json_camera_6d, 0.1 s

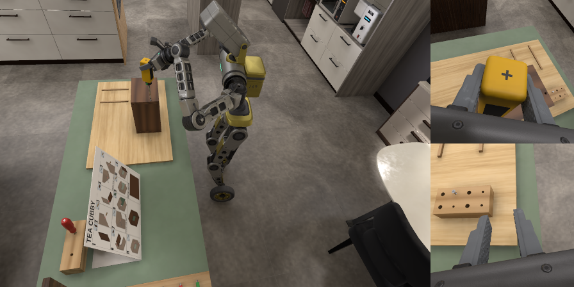R -358 -515 1708, -76 58 30, -36 -75 56, 29. L -317 -356 1153, -84 10 54, 32 -71 63, 42. Base. Camera 2019, 11 -63 -77
{"right": {"position": [-0.358, -0.515, 1.708], "rotation": [-0.549, -0.321, -0.772, -0.356, -0.745, 0.564], "gripper": 0.029}, "left": {"position": [-0.317, -0.356, 1.153], "rotation": [-0.446, -0.700, -0.558, 0.318, -0.707, 0.632], "gripper": 0.042}, "base": [0.000, 0.000, 0.000]}

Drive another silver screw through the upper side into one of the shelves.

{"right": {"position": [-0.358, -0.515, 1.708], "rotation": [-0.549, -0.321, -0.772, -0.356, -0.746, 0.563], "gripper": 0.029}, "left": {"position": [-0.317, -0.355, 1.155], "rotation": [-0.447, -0.700, -0.557, 0.318, -0.707, 0.632], "gripper": 0.032}, "base": [0.000, 0.000, 0.000]}
